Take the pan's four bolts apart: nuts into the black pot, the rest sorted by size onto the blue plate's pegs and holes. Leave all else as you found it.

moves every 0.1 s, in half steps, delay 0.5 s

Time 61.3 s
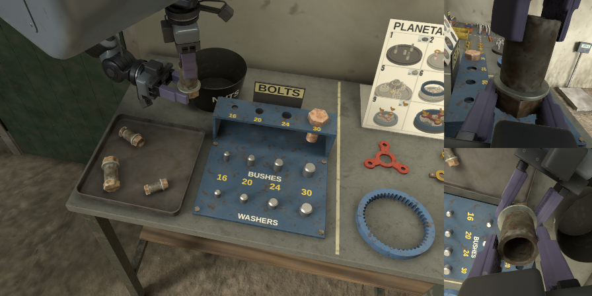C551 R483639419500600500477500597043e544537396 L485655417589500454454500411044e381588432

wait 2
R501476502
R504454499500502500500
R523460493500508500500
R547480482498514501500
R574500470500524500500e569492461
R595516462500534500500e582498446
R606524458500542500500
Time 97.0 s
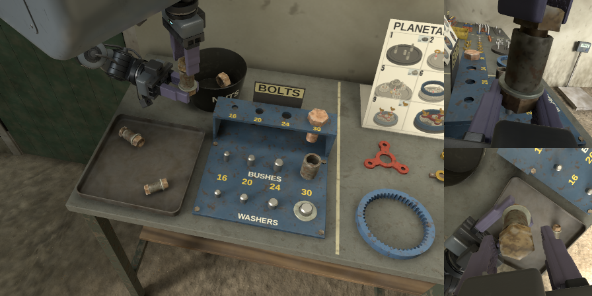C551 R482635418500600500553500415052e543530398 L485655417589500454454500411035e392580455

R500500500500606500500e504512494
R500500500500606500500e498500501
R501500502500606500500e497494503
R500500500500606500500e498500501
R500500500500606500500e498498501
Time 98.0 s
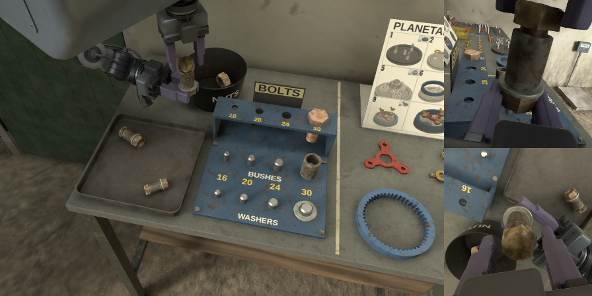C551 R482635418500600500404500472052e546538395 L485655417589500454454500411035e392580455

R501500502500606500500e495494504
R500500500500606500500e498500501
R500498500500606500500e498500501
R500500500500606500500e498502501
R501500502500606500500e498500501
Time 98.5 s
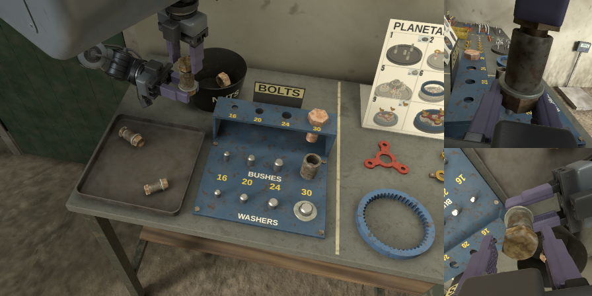C551 R482635418500600500425500566052e546539395 L485655417589500454454500411035e393580455

R500500500500606500500e500500500
R500500500500606500500e498500501
R500500500500606500500e500500500
R500500500500606500500e500498500
R500500500500606500500
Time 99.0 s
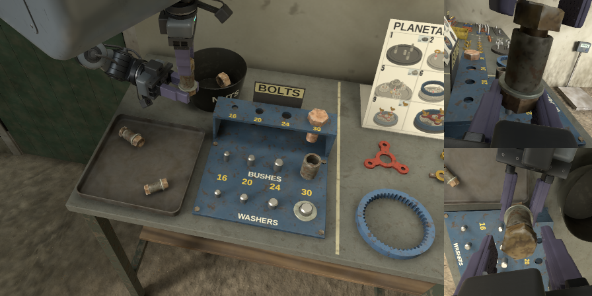C551 R482635418500600500516500599052e546538395 L485655417589500454454500411035e392580455

R500500500500598500500e505522492
R500500500500562500500
R501500502500522500500
hold
R502500499500500500471
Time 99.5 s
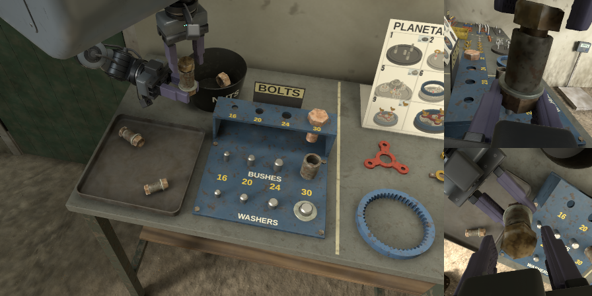C551 R482635418500600500592500540052e545538395 L485655417589500454454500411035e393580455

hold
hold
hold
hold
hold
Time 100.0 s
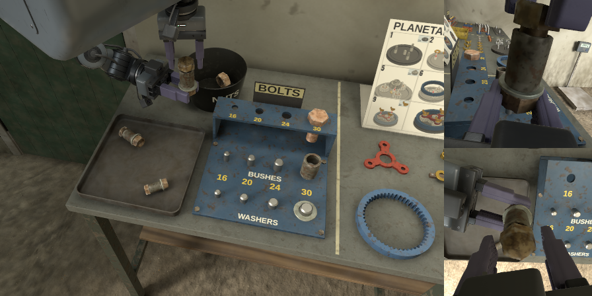C551 R482635418500600500600500503052e546542394 L485655417589500454454500411035e392580455

hold
hold
hold
hold
R501500502500454500500
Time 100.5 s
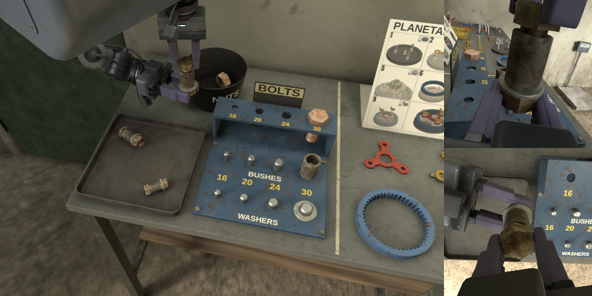C551 R482635418500600500600500503036e546542394 L485655417589500454454500411035e392580455

R501500502500410500500
R498500501500396500500e492464514
R498498501500394500500
R498498501500394500500
R497500499498394501500
R497500499498394501500e495488504
R499500498498394501500
R499500498498394501500e504500499
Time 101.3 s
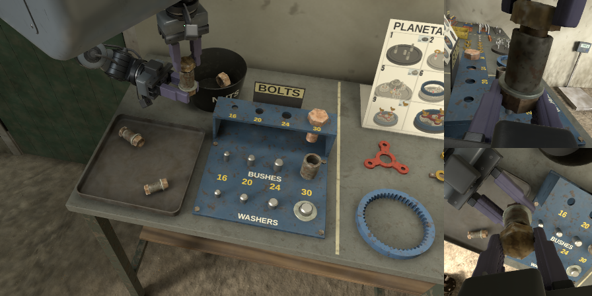C551 R482635418500600500585500553036e545537396 L485655417589500454454499411035e392580455

R499500498498394501500e505512496
R497500497498394501500e500502500
R499500498497394499500e498500501
R499500498497392499500e498500501
R501500497496394500500e498500501
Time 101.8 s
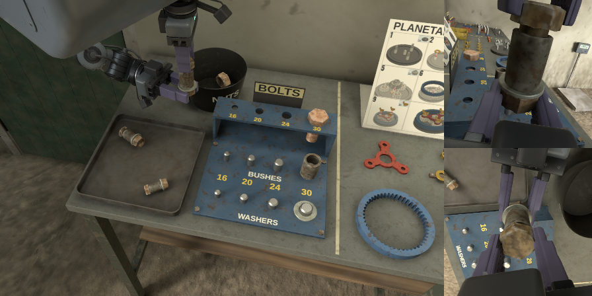C551 R482635419500600501501499600036e543530398 L485655417589500454454499411035e393580455

R500500496496394500500e498500501
R501500497497394499500e498504501
R501500497497394499500e498500501
R501500497497394499500e496500501
R501500497497394499500e496500501
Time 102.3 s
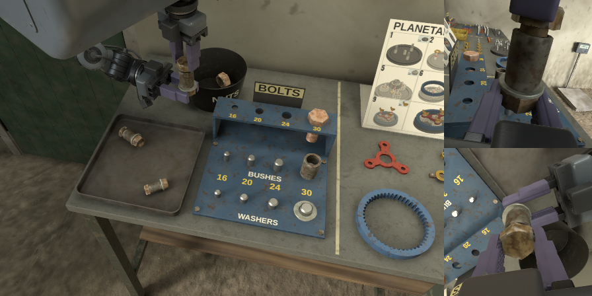C551 R482635419500600502416499554036e544531398 L485655417589499454454500411035e393580455

R501502497499394498500e496504501
R503500497499394498500e498500501
R504500499499394498500e498500501
R504500499499394498500e496498501
R502500499499394498500e496502501
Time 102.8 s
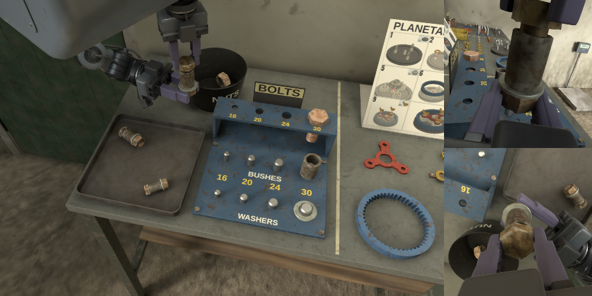C551 R482635419499600501409500458036e544530398 L485655417589500454454500411035e393580455

R502500499499392498500e496504501
R502500499499400498516e496502501
R502500499499438498500
hold
hold
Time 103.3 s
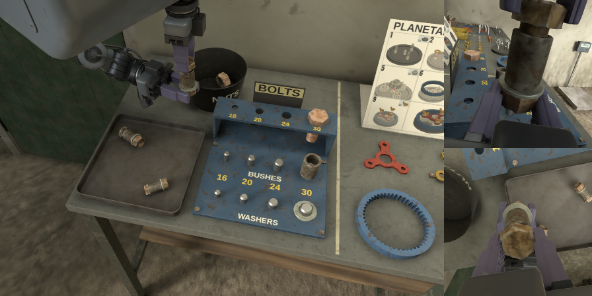C551 R482635418499600501487500401036e544530398 L486655417589500454454500411035e393580455

hold
R501498502
hold
hold
hold
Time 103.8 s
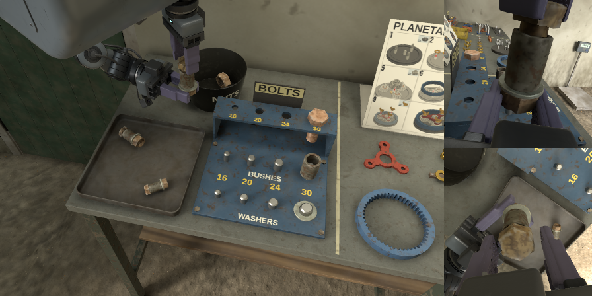C551 R482635418500600500553500415052e543530398 L485655417589500454454500411035e393580455

R500500500500544500500
R500500500500588500500
R500500500500604500500
R500500500500606500500
R500500500500606500500e507522491
R500500500500606500500e501508497
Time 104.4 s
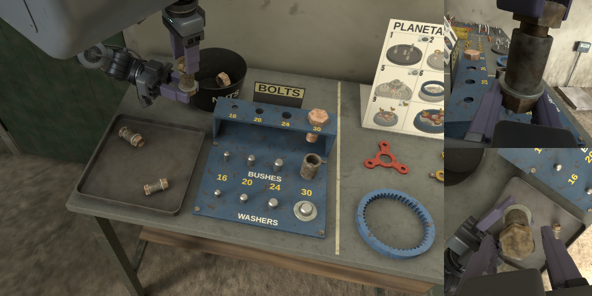C551 R482635418500600500552500415052e543530398 L485655417589500454454500411035e393580455

R500500500500606500500e500500500
R500500500500606500500e498500501
R500500500499606498500e495496504
R500500500500606500500e498500501
R501500502500606500500e500500500
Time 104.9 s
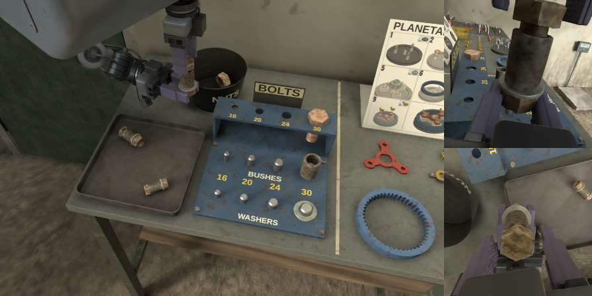C551 R482635418500600500463500407052e546538395 L485655417589500454454500411035e393580455

R500500500500606500500e500502500
R498500501500606500500e500500500
R500500500500606500500e498500501
R501500502500606500500e500498500
R500500500500606500500e498500501
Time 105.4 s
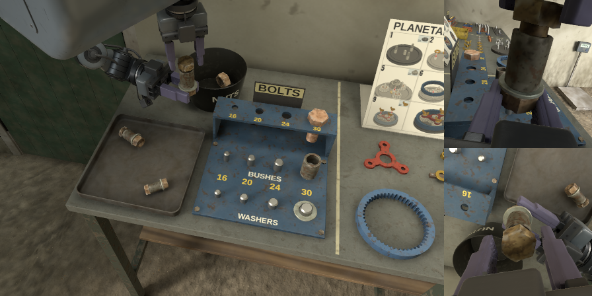C551 R482635418500600500402500481052e546538395 L485655417589500454454500411035e393580455

R500500500500606500500e498500501
R500500500500606500500e498502501
R500500500500606500500e498500501
R500500500500606500500e498500501
R500500500500606500500e497494503
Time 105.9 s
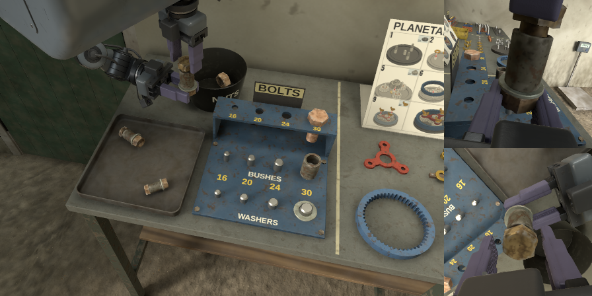C551 R482635418500600500432500573052e546538395 L485655417589500454454500411035e393580455

R500500500500606500500e500500500
R501498502500606500500e500500500
R501500502500606500500e500500500
R500500500500606500500
R500500500500600500500
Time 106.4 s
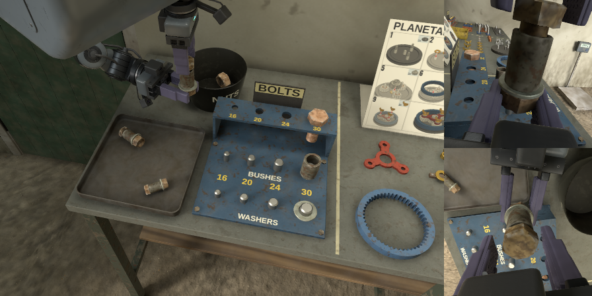C551 R482635418500600500525500597052e546538395 L485655417589500454454500411035e393580455

R502500499500562500500
R502500499500522500500
R501500502
R499500503500500500471
hold
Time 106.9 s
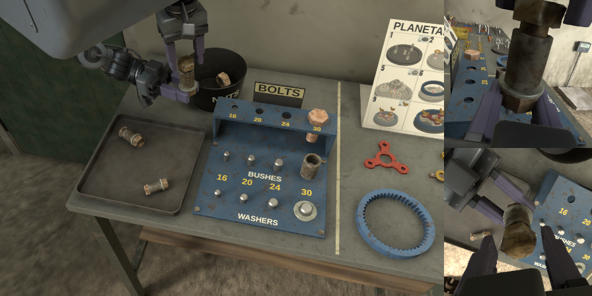C551 R482635418500600500595500531052e546539395 L485655417589500454454500411035e393580455

R500500500
hold
hold
hold
hold
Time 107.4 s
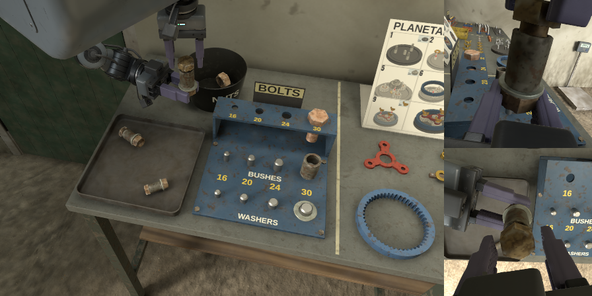C551 R482635418500600500600500503052e546542394 L485655417589500454454500411035e393580455

hold
hold
hold
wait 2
R500500500500454500500e498480507
R500500500500410500500
